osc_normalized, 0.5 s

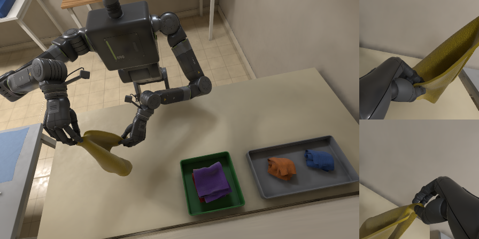R 533 -142 402, 33 2 -94, 94 4 33, 0, tips 13 45 122, 23 57 126, 4 59 127, -13 50 122, -27 52 109. L 483 -68 216, 10 -85 -52, -99 -15 5, 0, tips 15 -41 125, 22 -52 126, 3 -48 125, -12 -47 122, -28 -49 109. Base. Camera 824 210 910, -50 -2 -87, 14 99 -10

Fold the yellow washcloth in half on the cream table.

[0.084, -0.081, -0.052, -0.007, 0.101, 0.030, 1.00, 0.000, 0.000, 0.000, 0.000, 0.000, 0.000, 0.000, 0.000, 0.000, 0.000, 0.000, 0.000, 0.000, 0.000, 0.000, 0.121, 0.160, 0.078, 0.319, 0.010, -0.065, 1.00, 0.000, 0.000, 0.000, 0.000, 0.000, 0.000, 0.000, 0.000, 0.000, 0.000, 0.000, 0.000, 0.000, 0.000, 0.000, 0.000, 0.000, 0.000]
